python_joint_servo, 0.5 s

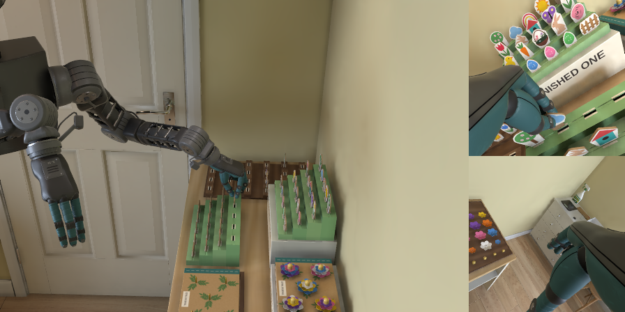R joints 99 6 -76 74 -120 91 -116, 611 69 463, 0 0 -100, 100 0 0, 96, tips 15 -12 123, 21 106 124, 4 106 125, -13 107 122. L joints -36 22 44 125 11 -72 42, 278 627 134, 5 10 -99, -48 -87 -12, 0, tips 14 -40 125, 24 -52 126, 6 -54 125, -10 -42 56. Torso joints 507. Base. Camera 1518 -62 1151, -74 41 -53, 48 88 1
right.servo_j([1.725, 0.100, -1.333, 1.286, -2.090, 1.594, -2.022])
right.gripper.move(0.096)
right.move_thumb(0.015, -0.012, 0.123)
right.move_index(0.021, 0.106, 0.124)
right.move_middle(0.004, 0.106, 0.125)
right.move_ring(-0.013, 0.107, 0.122)
left.servo_j([-0.625, 0.379, 0.775, 2.174, 0.196, -1.251, 0.737])
left.gripper.move(0.000)
left.move_thumb(0.014, -0.040, 0.125)
left.move_index(0.024, -0.052, 0.126)
left.move_middle(0.006, -0.054, 0.125)
left.move_ring(-0.010, -0.042, 0.056)
torso.move(0.507)
base.move(0.000, 0.000, 0.000)

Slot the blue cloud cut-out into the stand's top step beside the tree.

left.servo_j([-0.621, 0.375, 0.768, 2.170, 0.184, -1.249, 0.745])
left.move_thumb(0.017, -0.052, 0.121)
left.move_index(0.022, -0.045, 0.124)
left.move_middle(0.006, -0.050, 0.123)
